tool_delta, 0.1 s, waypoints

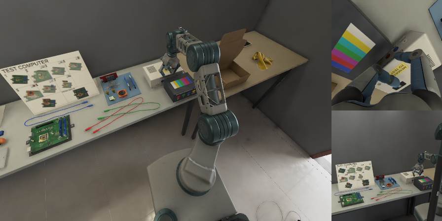R 23 607 740, -8 98 15, -44 -17 88, 78, tips 0 28 121, 41 0 157, 0 125 136, -41 0 157. Base. Camera 731, 0 82 57, 100 0 0

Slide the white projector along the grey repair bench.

R500501516500500500501t500500500i500500500m500500499r499500500 B500500500
